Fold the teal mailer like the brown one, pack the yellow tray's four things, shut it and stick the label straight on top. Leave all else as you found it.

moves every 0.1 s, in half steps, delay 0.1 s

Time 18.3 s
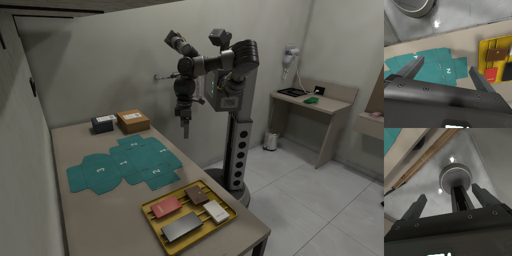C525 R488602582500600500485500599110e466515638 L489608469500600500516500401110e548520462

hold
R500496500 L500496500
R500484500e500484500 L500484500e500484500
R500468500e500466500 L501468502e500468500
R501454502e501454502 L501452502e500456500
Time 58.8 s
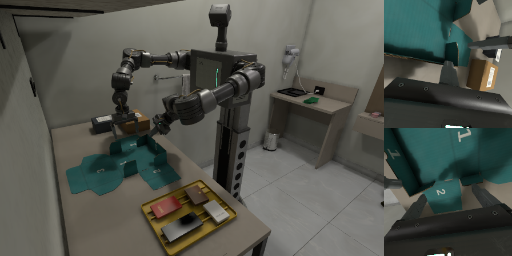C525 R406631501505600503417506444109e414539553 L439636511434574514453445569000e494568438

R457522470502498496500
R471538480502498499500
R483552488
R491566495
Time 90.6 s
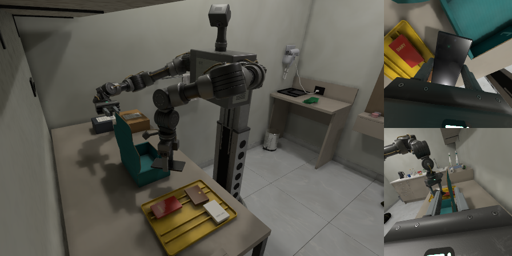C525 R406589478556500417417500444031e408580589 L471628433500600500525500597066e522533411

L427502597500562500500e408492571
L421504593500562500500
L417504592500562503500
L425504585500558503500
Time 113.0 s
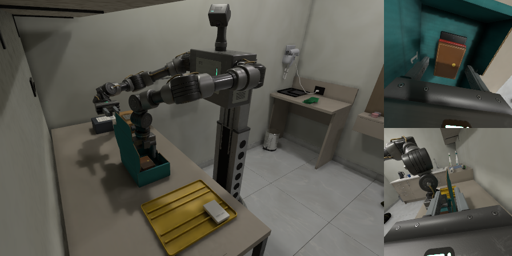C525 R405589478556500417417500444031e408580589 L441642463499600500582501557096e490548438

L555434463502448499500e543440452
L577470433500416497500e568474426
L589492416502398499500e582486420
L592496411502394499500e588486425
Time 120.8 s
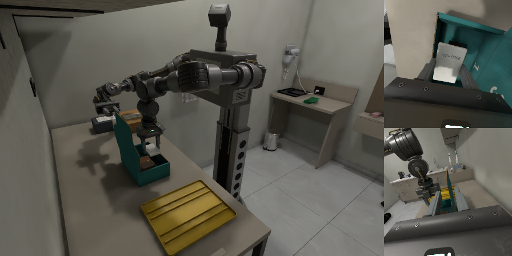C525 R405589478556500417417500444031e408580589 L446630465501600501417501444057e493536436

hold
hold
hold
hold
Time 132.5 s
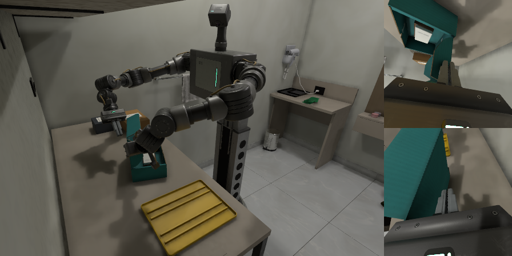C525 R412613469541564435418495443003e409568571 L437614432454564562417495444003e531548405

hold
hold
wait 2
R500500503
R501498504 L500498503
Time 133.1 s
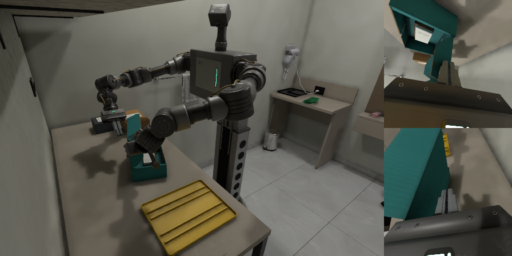C525 R412613469541564435418495443003e409568571 L437614432454564562417495444003e531548405

hold
hold
hold
R480494527499500508495 L532498473485516504537
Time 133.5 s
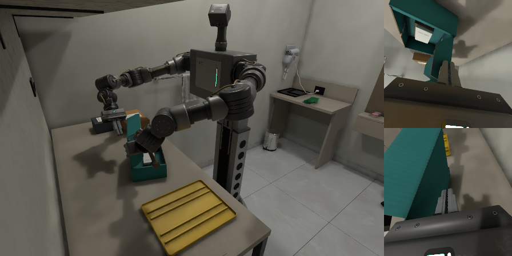C525 R412613469541564435418495443003e408568571 L437614432454564562417495444003e531548405

R461488550500500516500 L564500452468534511500
R459488563501500523500 L572506471452550517500e522434492
R470492561500500528500 L567514509440564521500e510426502
R478498555499498537500 L557520531434570521500
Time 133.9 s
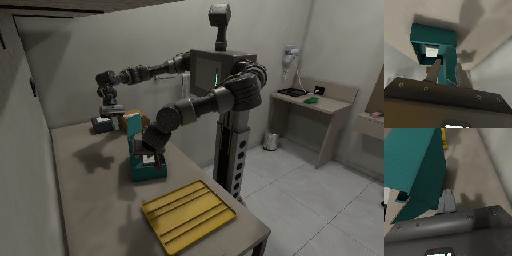C525 R406611479532569435419485443000e406567580 L449615427463575555407475472040e535540404

R482502551500498544500 L552522538433572522500e499444508
R488504549501498548500 L539526535433572522500e490462510
R491504546500500550500 L528528531431572523500e482472512
R493502545500498550500 L512528527433570522500e470490514
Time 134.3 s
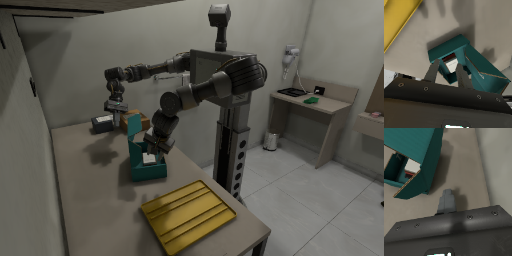C525 R402612490509576435429459443000e403566593 L458620434472591530415462537040e535528405

R493504545500498550500 L499528527433570522500e463504515
R494506534500498550500 L492532525433570522500e460516515
R498510520501500548500e501504517 L488534523435568522500e456520519
R502510509501500548500 L490542519450554518500e459530516
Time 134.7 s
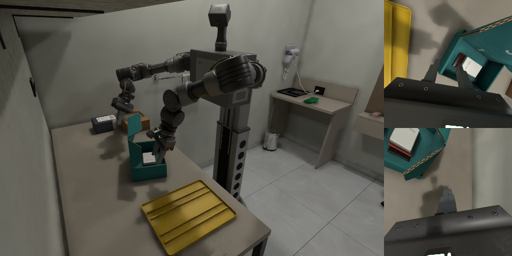C525 R401613498482574435449437442000e403567603 L458626440464593500453482587040e528528408

R504508505500500547500 L493554514466536512500e472550507
R504506502500500531500 L496568508482518507500e487578497
L498572501494506502468
L500548497
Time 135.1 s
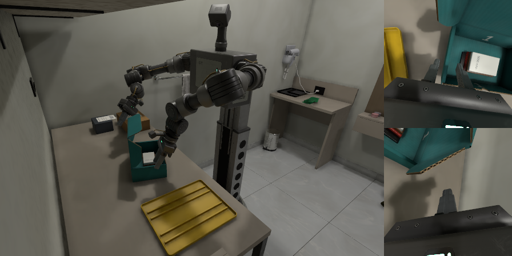C525 R402614499463567435467425442000e404569603 L457640442456589489476500597040e522542410

L500518500
hold
hold
L500498500500500500497
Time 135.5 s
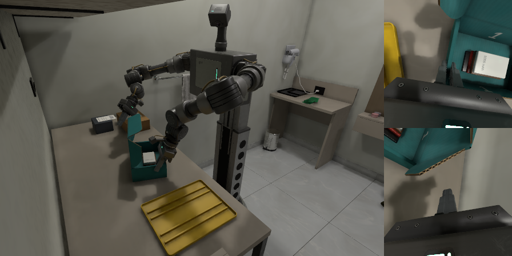C525 R402614499463567435467425442000e404570603 L457643442456589489475500597009e522544410

L501498502500498500500
L508498504500492500500
L514498507500482500500
L517498512500476500500
L519498513500474500500
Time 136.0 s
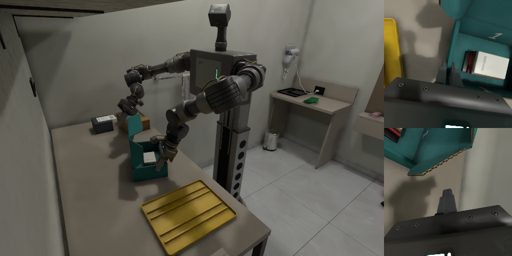C525 R402614499463567435467426442000e404570603 L459643443457589486467499595009e519544411

L517498514500476500500
L516498513500476500500
L514498514500480500500
L512498511500484500500
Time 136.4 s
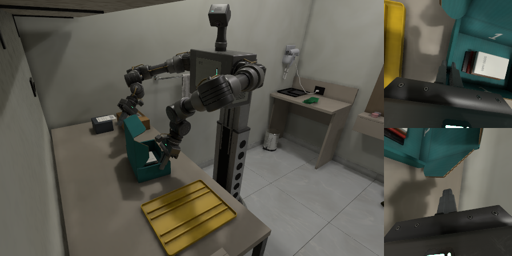C525 R401614499463567435467426442000e404570603 L462643445459589479453499588009e514544414

L508498506500490500500
hold
hold
hold
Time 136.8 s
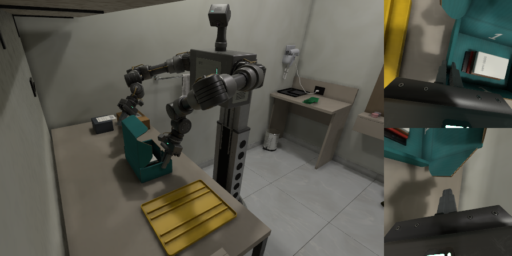C525 R401614499463567435467425442000e404570603 L464642447461589476446499584009e511544417

R526502476497500497500
R550502454495502497500
R555502457495508494500
R547502472498512491500
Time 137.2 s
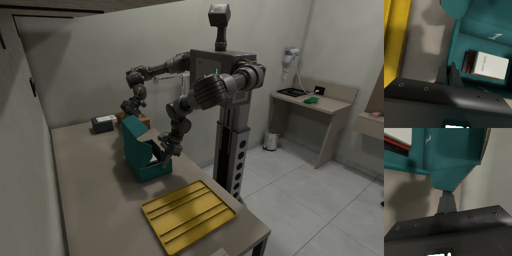C525 R409615492464566434464425445000e405571595 L464642447461589476446499584009e511544417

R540500480498512488500
R534500482499514486500 L500498503
R526500484496520480500
R517500486494524474532e504482461
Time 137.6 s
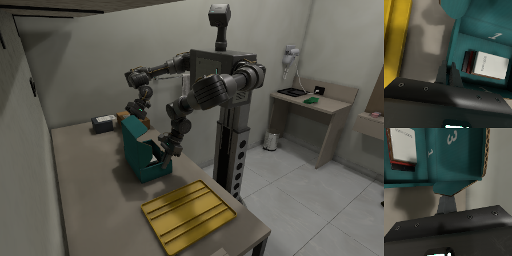C525 R415615489463568437453428449000e405571586 L464643447461589476446500584009e511544417

R505492488494532461500e494462474
R495486491494538448540e488448489
R486484493492530440537e490468519
R483490496488514435536e491504555
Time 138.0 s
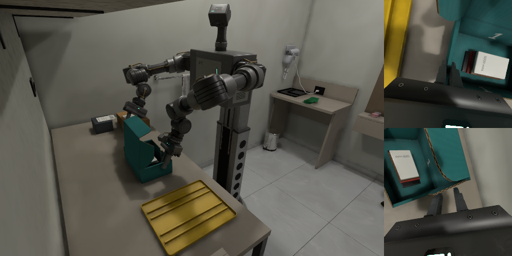C525 R416613486471575441423445467035e405564580 L464643447461589476446500584009e511544417

R481494495486494436500e494522565
R480496491486478439500
R486498486484472443500
R496500480484470449500
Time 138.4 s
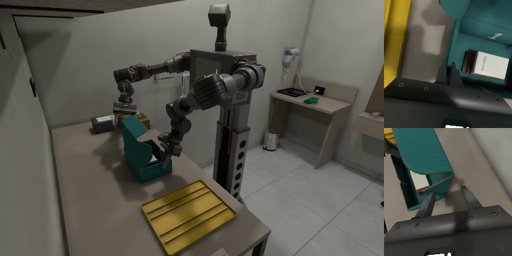C525 R412613485509575435408481465063e404566590 L464643447461589476446500584009e511544417

R510502468489470462500
R519502461494472477460
R520502468497482490460
R516502482499494498460
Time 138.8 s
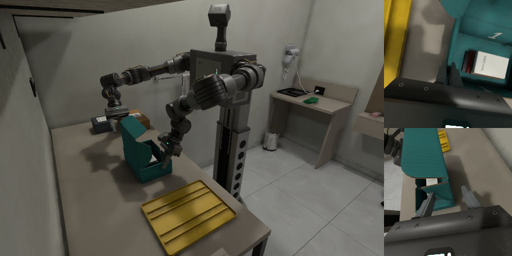C525 R413613479540565435415500448058e405568584 L464643447461589476446499584009e511544417

R509498492500500500460
R504498499500500500469
hold
hold
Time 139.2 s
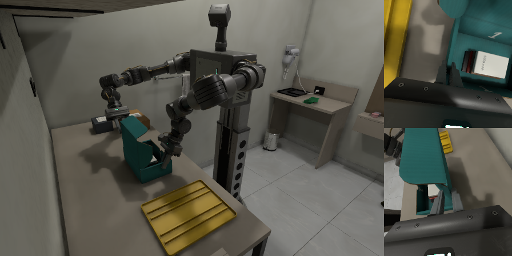C525 R414613477541564435416500446011e406568581 L464643447461589475446500584009e511544417

hold
hold
L498498501500500500526
hold
hold
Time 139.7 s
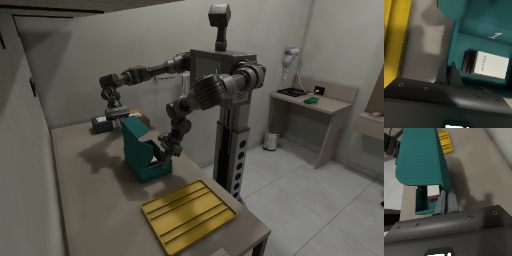C525 R414613477541565435416499446004e406568581 L464643447462589475446500584009e511544417

hold
hold
hold
L503482500
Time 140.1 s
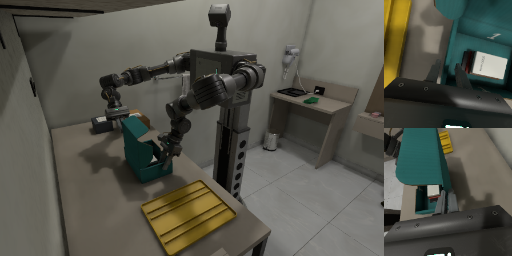C525 R415613477541564435416500446004e406568581 L464642447461589476446500584035e511544417

L505448503500502500500e501452502
L509426492511492507465e535442479
R502500499500502500500 L515424472528474518500e593458444
R502500499 L518438449545456530500e648492419
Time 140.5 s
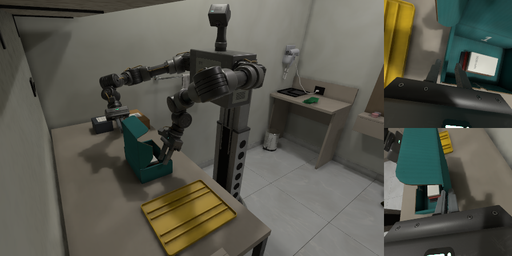C525 R415613477541564435416500446004e406568581 L464633447460589477445497583035e513536416

L512444430555444538500e681516421
L497450417560440541500e682536438
L479456411561440543500e657542461
L454462413558440543500
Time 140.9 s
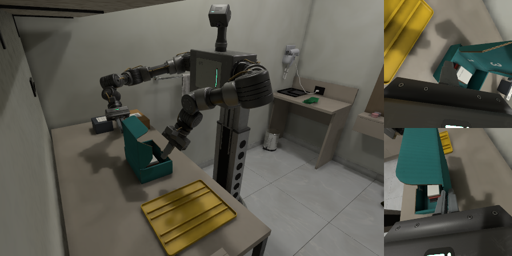C525 R415613477541564435415500447004e406568581 L466620431442581493425450543000e554540399

L435470427553444539500
L440482449540460529500
L468494477520480515500
L492500496
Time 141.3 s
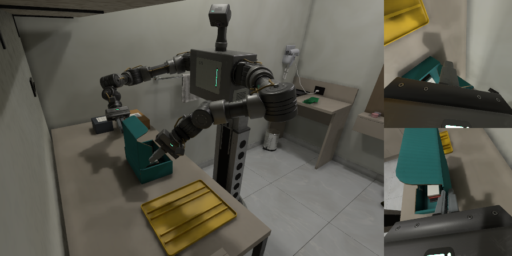C525 R415613477541564435415500447004e406568581 L455615418426567495433426497000e561547398

hold
hold
hold
hold
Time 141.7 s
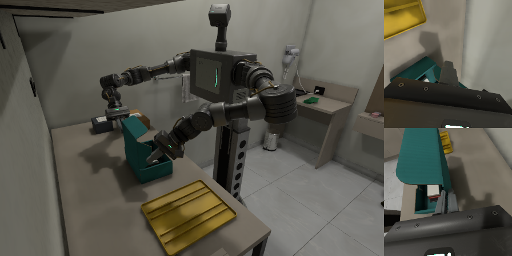C525 R415613477541564435415500447004e406568581 L454615418426567495434425495000e561547398

L498502501
hold
hold
hold
L480500527504502502500
